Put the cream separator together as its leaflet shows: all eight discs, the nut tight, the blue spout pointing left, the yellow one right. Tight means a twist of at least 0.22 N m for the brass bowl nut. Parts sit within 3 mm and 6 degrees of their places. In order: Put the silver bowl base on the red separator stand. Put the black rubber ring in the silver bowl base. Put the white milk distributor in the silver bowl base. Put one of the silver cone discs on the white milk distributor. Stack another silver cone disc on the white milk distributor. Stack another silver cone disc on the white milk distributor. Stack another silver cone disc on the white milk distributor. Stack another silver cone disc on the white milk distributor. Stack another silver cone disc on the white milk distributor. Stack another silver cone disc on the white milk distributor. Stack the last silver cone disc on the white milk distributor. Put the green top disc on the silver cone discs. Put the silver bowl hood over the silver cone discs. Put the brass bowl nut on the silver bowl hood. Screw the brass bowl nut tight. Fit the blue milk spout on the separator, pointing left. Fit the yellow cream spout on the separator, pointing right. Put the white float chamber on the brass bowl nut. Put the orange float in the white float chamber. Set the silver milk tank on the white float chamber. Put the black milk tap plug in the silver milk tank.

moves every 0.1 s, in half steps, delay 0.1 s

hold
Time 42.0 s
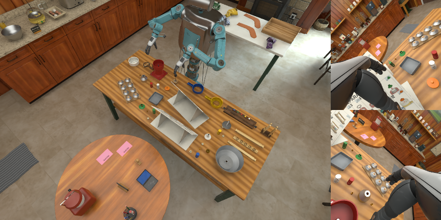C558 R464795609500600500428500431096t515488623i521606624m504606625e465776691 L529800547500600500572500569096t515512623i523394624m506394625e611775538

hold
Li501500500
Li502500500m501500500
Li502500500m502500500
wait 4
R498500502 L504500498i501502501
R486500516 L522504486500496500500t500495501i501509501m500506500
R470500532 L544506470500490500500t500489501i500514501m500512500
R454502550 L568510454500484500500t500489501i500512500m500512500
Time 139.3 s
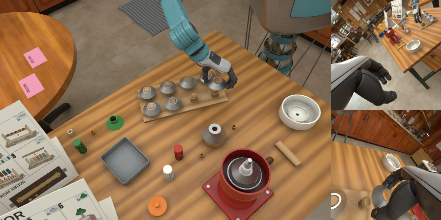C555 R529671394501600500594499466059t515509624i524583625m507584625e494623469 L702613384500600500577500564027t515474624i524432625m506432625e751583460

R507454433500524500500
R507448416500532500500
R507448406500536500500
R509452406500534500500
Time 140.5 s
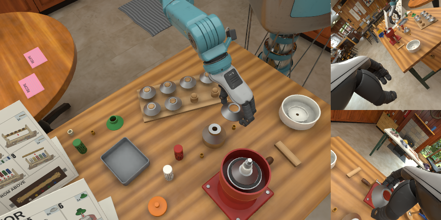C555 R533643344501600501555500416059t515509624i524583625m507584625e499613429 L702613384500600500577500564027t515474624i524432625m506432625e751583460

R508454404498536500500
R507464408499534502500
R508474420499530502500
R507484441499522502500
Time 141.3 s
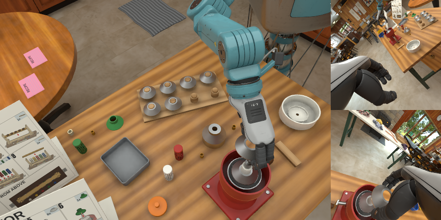C555 R536632313501600500517500402059t515509624i524583625m507584625e521608403 L702613384500600500577500564027t515474624i524432625m506432625e751583460

R500548492
R498532500
R500510500498500500500
hold
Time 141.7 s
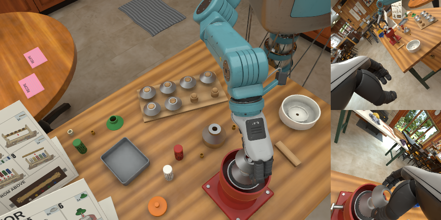C555 R536640309500600501513501401059t515509624i524583625m507584625e524610402 L702613384500600500577500564027t515474624i524432625m506432625e751583460

R500500500
hold
R499502502
R499506502
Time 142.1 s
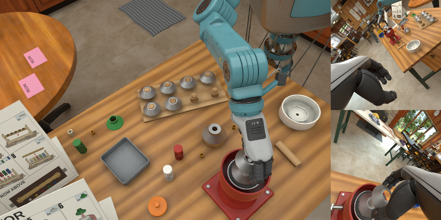C555 R536640309500600500513500401059t515509624i524583625m507584625e524611402 L702613384500600500577500564027t515474624i524432625m506432625e751583460

R500514502
R500524500
R500532500
R500536500
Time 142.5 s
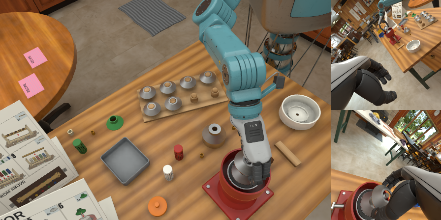C555 R536644310500600500513500401059t515509624i524583625m507584625e523612402 L702613384500600500577500564027t515474624i524432625m506432625e751583460

R500530500
R500522500
R500516500
R500514500
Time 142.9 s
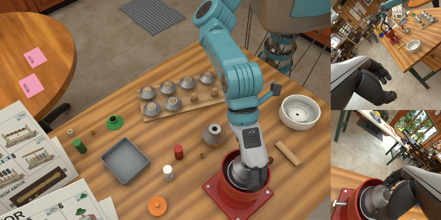C555 R536650310500600500513500401059t515509624i524583625m507584625e524615403 L702613384500600500577500564027t515474624i524432625m506432625e751583460

R500518500
R500524500
R500524500
R500518500m500499500
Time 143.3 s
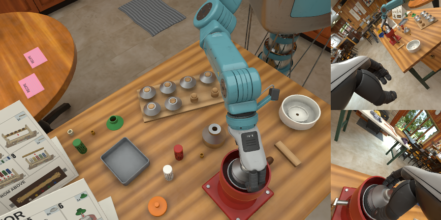C555 R536654310500600500513500401059t515509624i524583625m507584625e524616404 L702613384500600500577500564027t515474624i524432625m506432625e751583460

Rt500501500
R500502500t500499500i500501500m500501500
hold
Rt500498500i500502500m500502500
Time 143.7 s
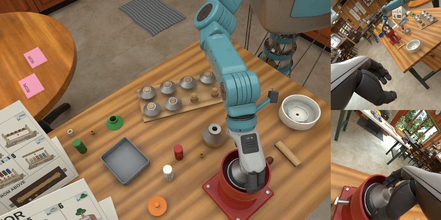C555 R536655310500600500513500401060t515508624i524583625m507585625e524617404 L702613384500600500577500564027t515474624i524432625m506432625e751583460

Rt500497500i500503500m500503500
Rt500496500i500504500m500504500
Ri500505500
Rm500503500
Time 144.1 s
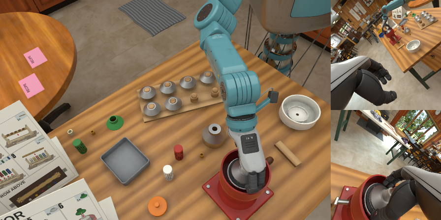C555 R536655310500600500513500401067t515505624i524587625m507587625e524617404 L702613384500600500577500564027t515474624i524432625m506432625e751583460

Ri500502500
Rm500502500
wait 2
R500472500500494500500m500502500
R500440500500486500500
R500410500500480500500m499500500
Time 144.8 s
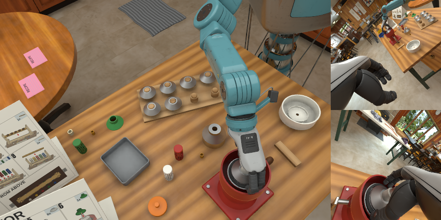C555 R536654310500600500514500401070t515504624i524589625m507590625e524616404 L702613384500600500577500564027t515474624i524432625m506432625e751583460

R499402502500476500500m500499500
R493414512500478500500
R485438524502482500500
R479470534502484500500
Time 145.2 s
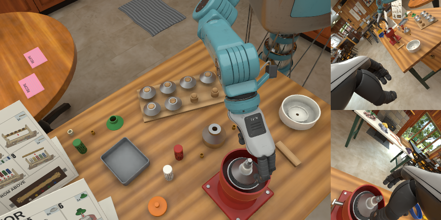C555 R535635311500600499530500404071t515504624i524589625m506590625e523608401 L702613384500600500577500564027t515474624i524432625m506432625e751583460

R478492540500486500500
R474510545500488500500
R469518552500486498500
R460530567501480498500e440516559
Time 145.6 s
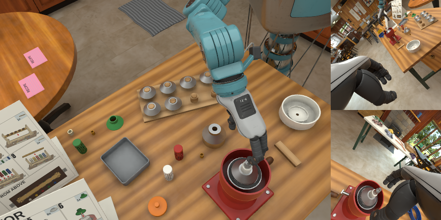C555 R531632319500600500539500408071t515504624i524589625m507590625e516609406 L702613384500600500577500564027t515474624i524432625m506432625e751583460

R453540579502476500500
R448548584502476500500
R448550586502474500500
R450552586502474500500
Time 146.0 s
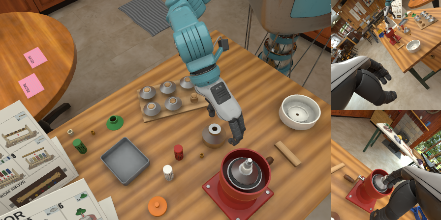C555 R521639334500600500553500415071t515504624i524589625m507590625e503612421 L702613384500600500577500564027t515474624i524432625m506432625e751583460

R450552584500474500500
R450552584500474498500
R450550586502474500500
R450552586502474500500e480496562
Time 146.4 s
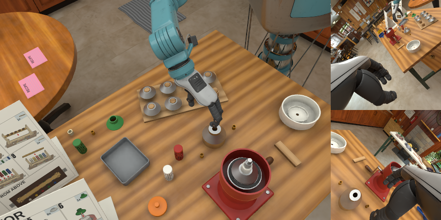C555 R511650352500600499569499427071t515504624i524589625m507590625e493610438 L702613384500600500577500564027t515474624i524432625m506432625e751583460

R450554584502474500500e491518560
R450558584502476500500e500536553
R452560583502476501500e503534547
R453564581502474501500e505532540
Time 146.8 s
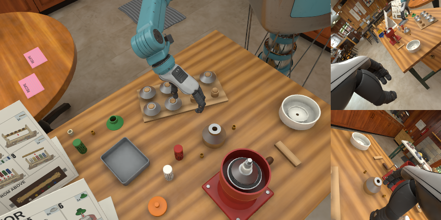C555 R501661370501600499581499441071t515504624i524589625m507590625e490612451 L702613384500600500577500564027t515474624i524432625m506432625e751583460

R455566578502474501500
R462560566502478500500
R471548550502484500500
R484528528502492501500
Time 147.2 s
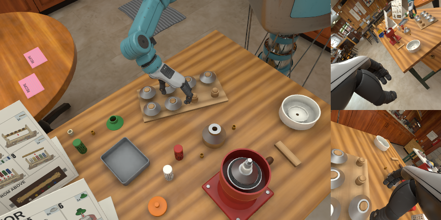C555 R492673385501600499590499457071t515504624i524589625m507590625e491618459 L702613384500600500577500564027t515474624i524432625m506432625e751583460

hold
hold
R502500500502500500500
R500500500
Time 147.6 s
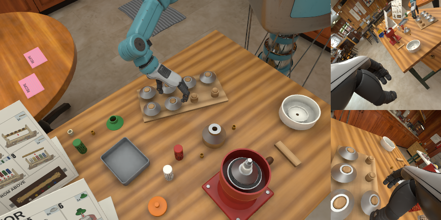C555 R490677389500600499592500460071t515504624i524589625m507590625e492619460 L702613384500600500577500564027t515474624i524432625m506432625e751583460

hold
hold
R500520502
R501542506500500498500
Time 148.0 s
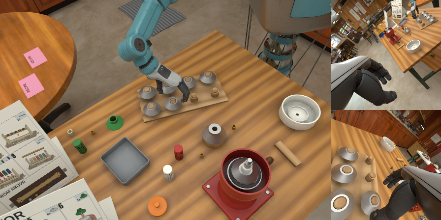C555 R490677389500600500592500460071t515504624i524589625m507590625e492619459 L702613384500600500577500564027t515474624i524432625m506432625e751583460

R501552506
R501550504
R500538502
R500524500
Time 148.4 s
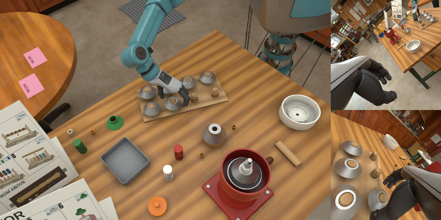C555 R490686390501600500592499460071t515504624i524589625m507590625e494623458 L702613384500600500577500564027t515474624i524432625m506432625e751583460

hold
R500504500
hold
Rt500505500i500495500m500495500
hold
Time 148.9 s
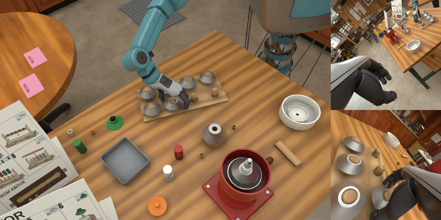C555 R490690390501600500592499460071t515504624i524589625m507590625e495625457 L702613384500600500577500564027t515474624i524432625m506432625e751583460

Rt500505500i500495500m500495500
Rt500501500i500499500m500499500
Rt500501500
Rm500499500
